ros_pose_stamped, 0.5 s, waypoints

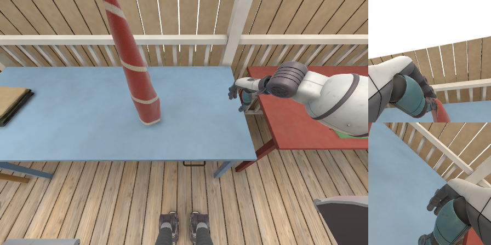R 570 -253 993, 0 0 -100, 95 31 0, 60, tips 21 18 153, 30 98 154, 6 98 155. L 616 222 1429, 34 -29 -90, -92 -29 -26, 0, tips 20 -46 154, 30 -62 155, 5 -61 154. Base. Head 0 58. Camera 135 0 1503, 53 0 -85, 0 -100 0
right_pose: {position: {x: 0.5698, y: -0.2534, z: 0.9926}, orientation: {x: -0.587, y: -0.810, z: -0.001, w: 0.000}}
right_gripper: {position: 0.0599}
right_thumb: {thumb_x: 0.0215, thumb_y: 0.0178, thumb_z: 0.1532}
right_index: {index_x: 0.0300, index_y: 0.0979, index_z: 0.1545}
right_middle: {middle_x: 0.0059, middle_y: 0.0982, middle_z: 0.1546}
left_pose: {position: {x: 0.6162, y: 0.2219, z: 1.4287}, orientation: {x: 0.771, y: -0.594, z: 0.228, w: 0.010}}
left_gripper: {position: 0.0000}
left_thumb: {thumb_x: 0.0201, thumb_y: -0.0459, thumb_z: 0.1535}
left_index: {index_x: 0.0297, index_y: -0.0623, index_z: 0.1548}
left_middle: {middle_x: 0.0050, middle_y: -0.0613, middle_z: 0.1539}
base: {forward: 0.0000, left: 0.0000, turn_left: 0.000}
head: {pan: 0.001, tilt: 1.012}

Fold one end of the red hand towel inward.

right_pose: {position: {x: 0.5698, y: -0.2536, z: 0.9929}, orientation: {x: -0.587, y: -0.810, z: -0.001, w: 0.000}}
right_gripper: {position: 0.0597}
right_thumb: {thumb_x: 0.0215, thumb_y: 0.0176, thumb_z: 0.1532}
right_index: {index_x: 0.0300, index_y: 0.0978, index_z: 0.1544}
right_middle: {middle_x: 0.0059, middle_y: 0.0979, middle_z: 0.1546}
left_pose: {position: {x: 0.6161, y: 0.2219, z: 1.4290}, orientation: {x: 0.771, y: -0.594, z: 0.229, w: 0.010}}
left_thumb: {thumb_x: 0.0265, thumb_y: -0.0833, thumb_z: 0.1363}
left_index: {index_x: 0.0283, index_y: -0.0362, index_z: 0.1421}
left_middle: {middle_x: 0.0067, middle_y: -0.0504, middle_z: 0.1476}
base: {forward: 0.0001, left: -0.0001, turn_left: 0.000}
head: {pan: 0.002, tilt: 1.012}
